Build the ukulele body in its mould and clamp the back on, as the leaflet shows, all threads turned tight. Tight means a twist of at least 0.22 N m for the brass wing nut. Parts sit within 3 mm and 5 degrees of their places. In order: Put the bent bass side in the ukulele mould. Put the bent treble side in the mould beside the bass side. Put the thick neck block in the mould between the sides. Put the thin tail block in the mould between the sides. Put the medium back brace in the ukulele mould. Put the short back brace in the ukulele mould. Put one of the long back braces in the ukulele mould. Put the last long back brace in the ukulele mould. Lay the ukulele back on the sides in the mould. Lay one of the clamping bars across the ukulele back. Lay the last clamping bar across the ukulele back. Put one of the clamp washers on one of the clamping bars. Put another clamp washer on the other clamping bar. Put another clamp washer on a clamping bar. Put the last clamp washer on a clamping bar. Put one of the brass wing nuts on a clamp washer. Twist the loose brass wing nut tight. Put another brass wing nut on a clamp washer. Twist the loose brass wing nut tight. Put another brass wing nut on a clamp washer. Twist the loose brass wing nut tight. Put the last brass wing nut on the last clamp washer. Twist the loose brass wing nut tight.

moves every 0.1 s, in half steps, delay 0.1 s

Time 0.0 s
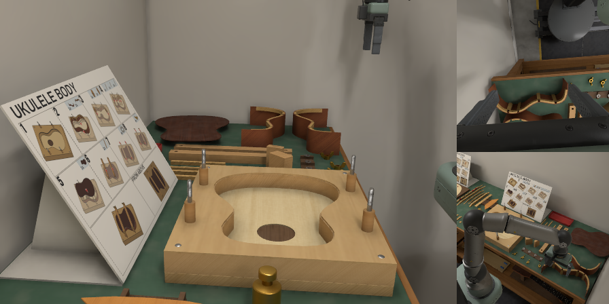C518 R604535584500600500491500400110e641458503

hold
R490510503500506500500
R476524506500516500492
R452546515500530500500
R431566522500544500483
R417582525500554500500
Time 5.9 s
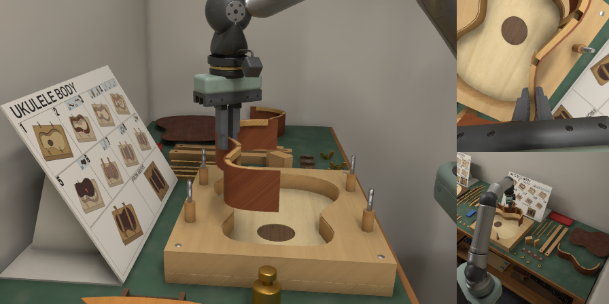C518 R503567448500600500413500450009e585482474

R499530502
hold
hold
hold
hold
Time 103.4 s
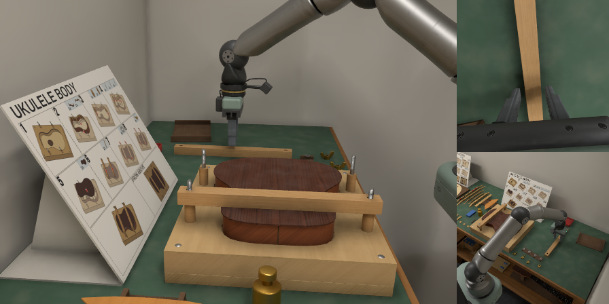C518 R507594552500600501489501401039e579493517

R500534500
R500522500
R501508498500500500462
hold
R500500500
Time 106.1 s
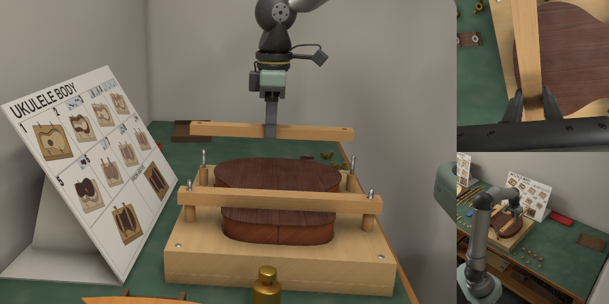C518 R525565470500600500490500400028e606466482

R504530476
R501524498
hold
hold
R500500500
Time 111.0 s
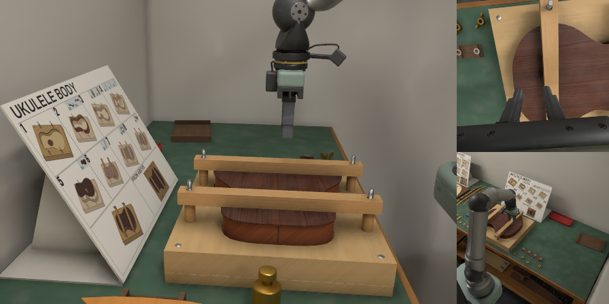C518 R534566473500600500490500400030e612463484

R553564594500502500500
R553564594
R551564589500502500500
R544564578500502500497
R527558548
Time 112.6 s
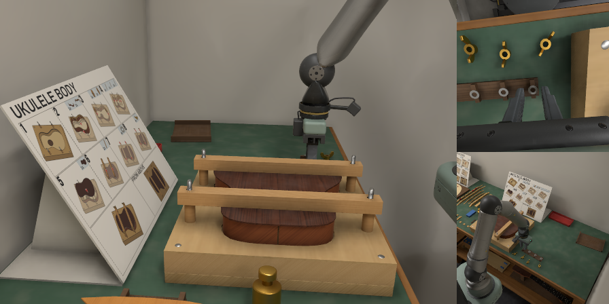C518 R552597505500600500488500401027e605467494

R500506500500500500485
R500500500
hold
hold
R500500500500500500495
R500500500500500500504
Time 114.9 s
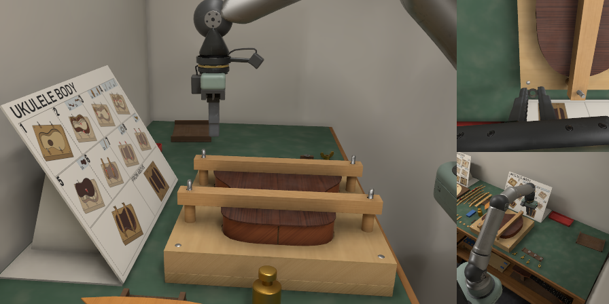C518 R495569485501600500500500400015e582483487

R492498497
hold
hold
hold
B500503500
B500512500
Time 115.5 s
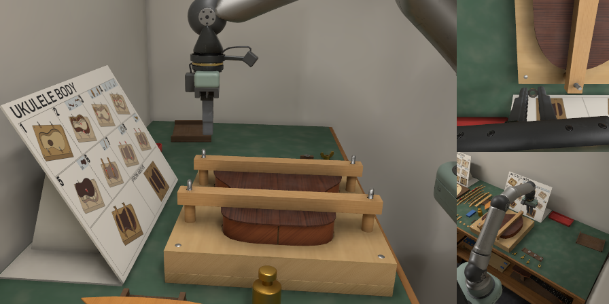C518 R493568485500600500500500400015e580485487

B500525500
B500538500
B500549500
B501556500
B501561500
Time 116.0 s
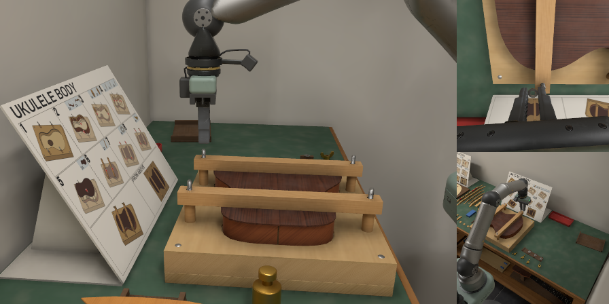C518 R491568466500600500500500400015e579485471

B500562500
B500560500
B500556500
B500549499
B501539499
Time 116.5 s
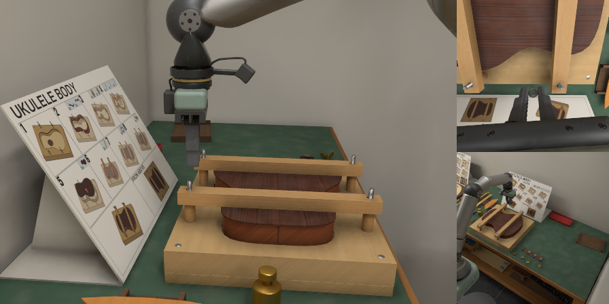C518 R488568433500600500500500400015e576485438

B500527500
B499514500
hold
hold
hold
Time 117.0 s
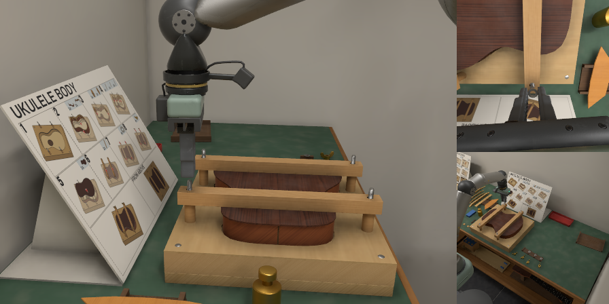C518 R487568424500600500500500400015e575485425

hold
hold
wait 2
R501504498
R503508499
R503510499
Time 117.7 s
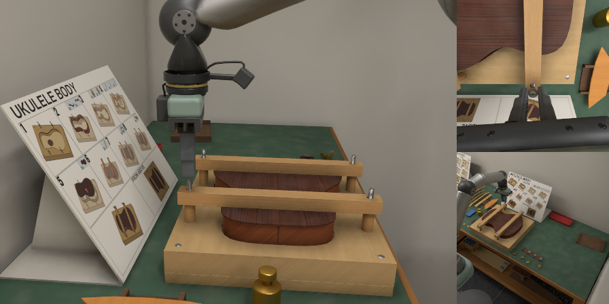C518 R488568424500600500500500400015e574485426

R500510500
R500510500
R500512500
R500510500
R500510500
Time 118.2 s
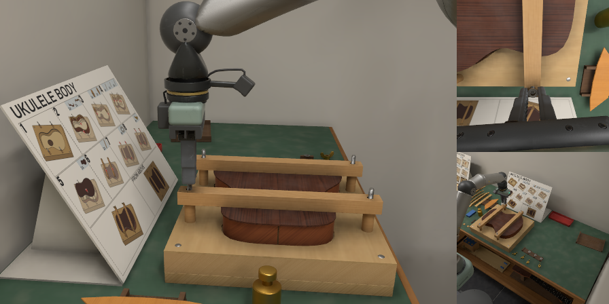C518 R488571424500600500500500400015e574486426

R500510500
R500510500
R500510500
R500510500
hold
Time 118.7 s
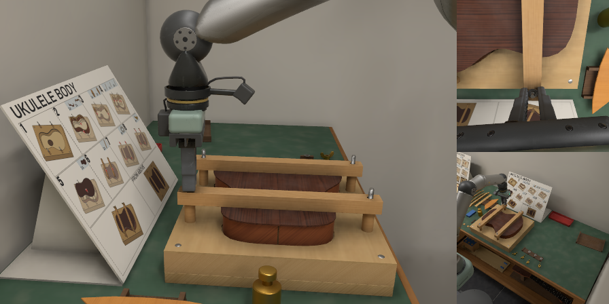C518 R488574424500600500500500400015e573486426

hold
R500502500500500500510
R500502500500500500507
hold
hold
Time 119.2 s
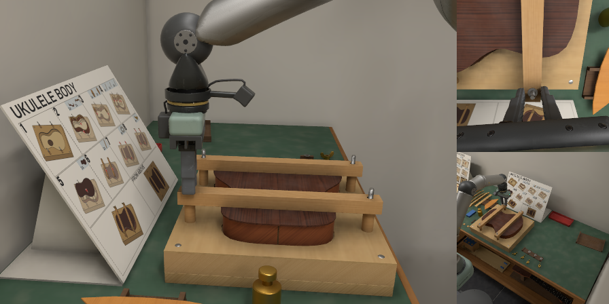C518 R488575424500600500500500400024e573486425

hold
hold
R500480500
R501454503
R514430520
R529426542500502500500
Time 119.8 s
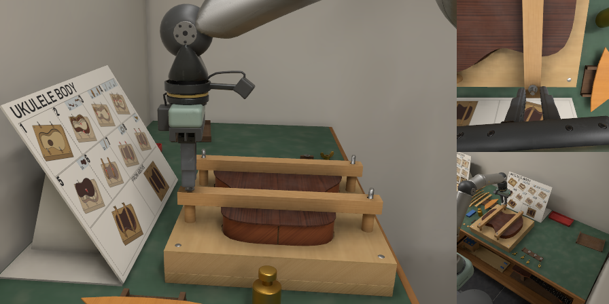C518 R488570424500600500500500400022e574485426

R550458573
R565500596500504500500
R571524604
R573526605500504500500
R573526605501504498500
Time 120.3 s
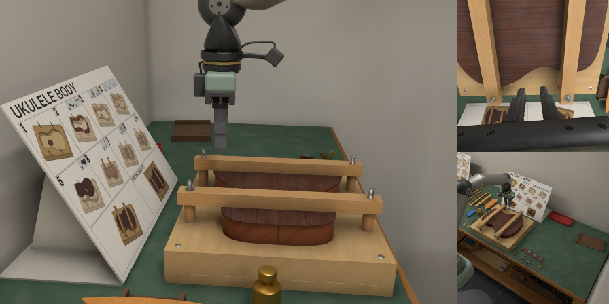C518 R502563444500600500497500400022e587475433

R573526605501504498500
R573528605500504500500
R573528605500504500503
R573526605500504500500
R573526603501504498500
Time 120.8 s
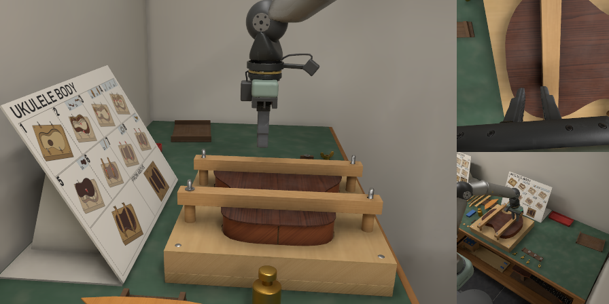C518 R522570473500600500494500400025e597470443

R573526605501504498500
R573528605500504500500
R573528605500504500500
R572530602
R561544590500502500500
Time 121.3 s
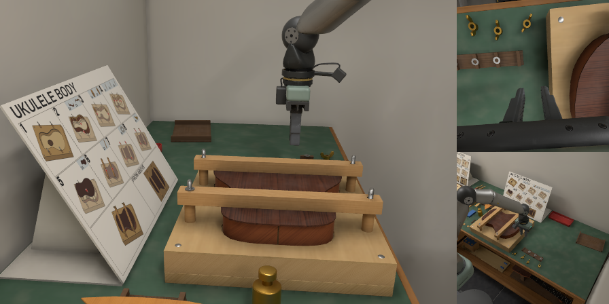C518 R543578502500600500490500401025e601470454

R549558571500504500500
R528560540
R510552512
R500530500
hold
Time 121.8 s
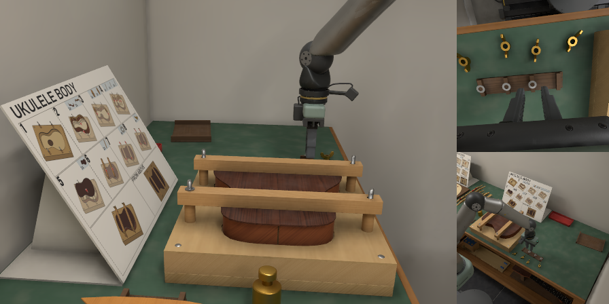C518 R553592518500600499488499401025e599476465

R500500500
hold
hold
R500512500
R500524500502500501500
R500528500
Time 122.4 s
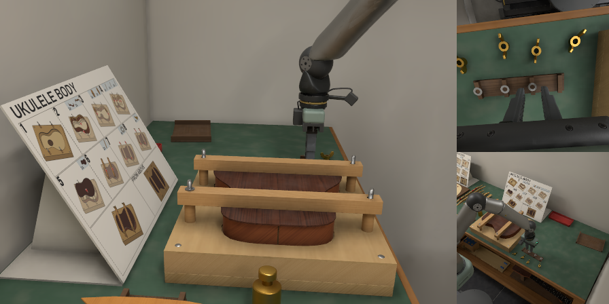C518 R553594518500600500488500401025e599477466

R500524500
R499516502
R499506502500500500486
R500500500
hold
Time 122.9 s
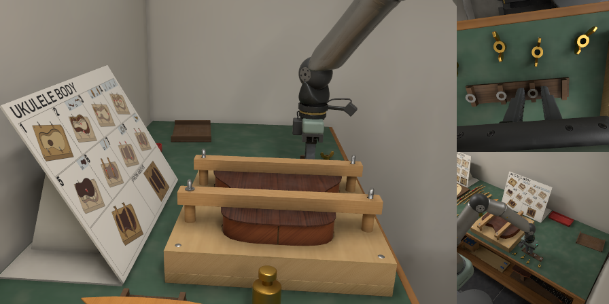C518 R553599518500600500488500401016e597479468

hold
R500500500500500500495
R500500500500500500504
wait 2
R500480500
R498456499
R490428492500498500500
R476412479500496500500
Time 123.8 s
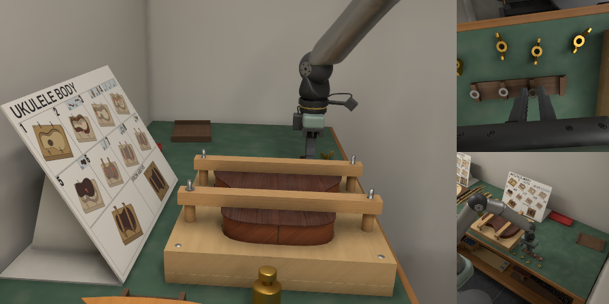C518 R553595518500600500488500401015e598477466

R450424456501492498500
R426448435501488498500
R412466426498486499500
R411470423500486500500
R409474423500486500500
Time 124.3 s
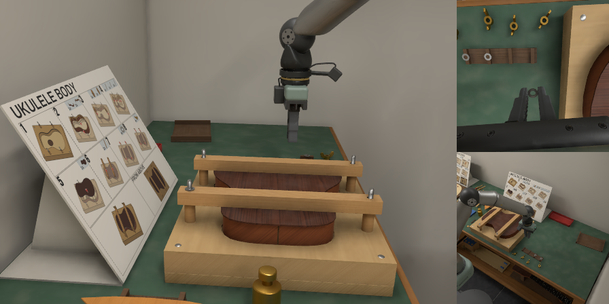C518 R538577505500600501497501400015e599472456

R408474420500486500500
R409474423499488502500
R410472421499486502500
R410472421500486500500
R409474423500486500500
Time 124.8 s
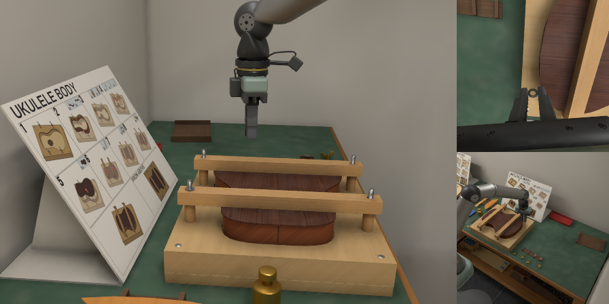C518 R513569483500600501510501400015e589476449

R412480426498486499500
R424488434499488502500
R452512457499494502500
R481532482500498500500
R496526499
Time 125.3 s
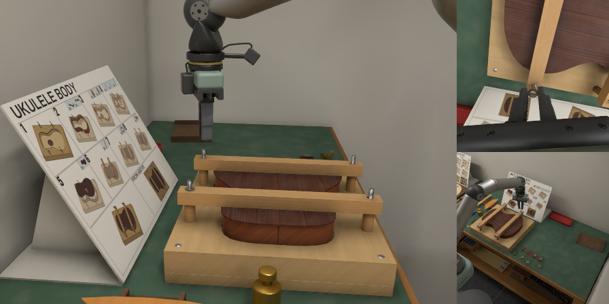C518 R492566465500600500520500402015e577485443

hold
hold
hold
hold
hold
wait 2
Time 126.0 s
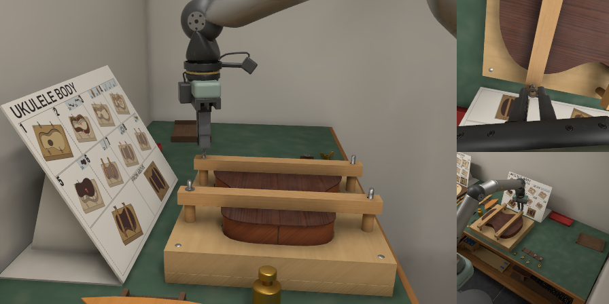C518 R492569465500600500520500402015e576486444

R500502500
R500504500
R499508502
R499510502
R500510500
R500510500
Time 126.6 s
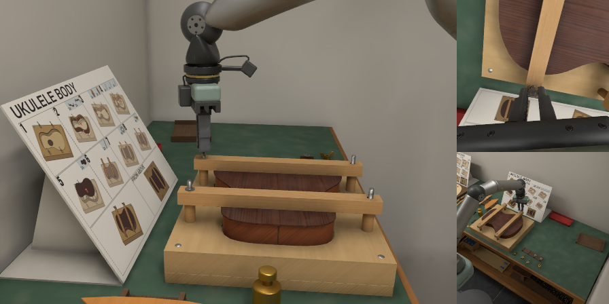C518 R491571465500600500520500402015e575487444

R500510500
R500510500
R500510500
R500512500
R500510500
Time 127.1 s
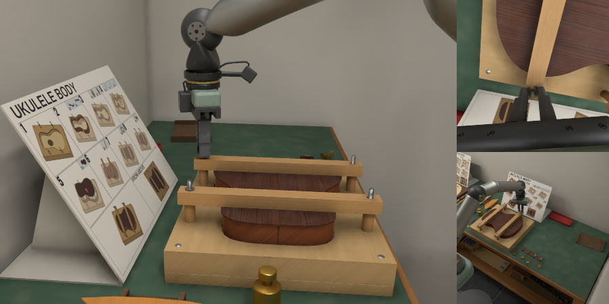C518 R491574465500600500520500402015e575487444

R500506500
hold
hold
R500502500500500500510
R500502500500500500507
hold
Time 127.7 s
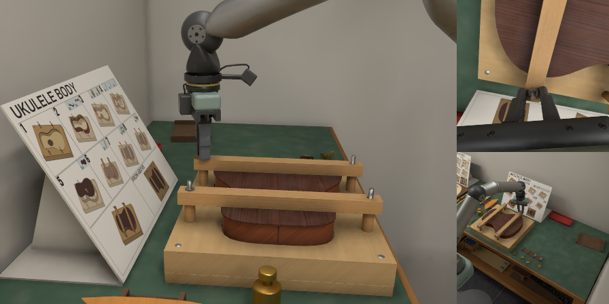C518 R491575465500600500520500402026e575487444

hold
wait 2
R500482500
R501460503
R512432513500502500500
R528424529500504500500
